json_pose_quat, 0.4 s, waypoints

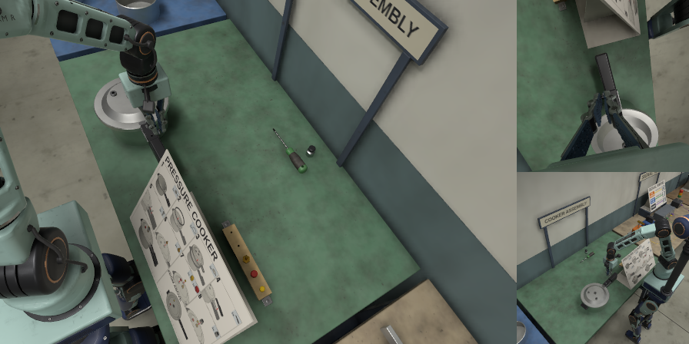R 340 297 1051, 1 -1 -100, -100 -3 -1, 7. Base. Camera 246 -271 1767, 32 39 -86, 86 -49 10
{"arm": {"position": [0.340, 0.297, 1.051], "rotation": [0.001, 0.716, -0.698, 0.005], "gripper": 0.007}, "base": [0.000, 0.000, 0.000]}

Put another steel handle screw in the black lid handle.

{"arm": {"position": [0.322, 0.312, 1.048], "rotation": [0.003, 0.719, -0.695, 0.001], "gripper": 0.000}}
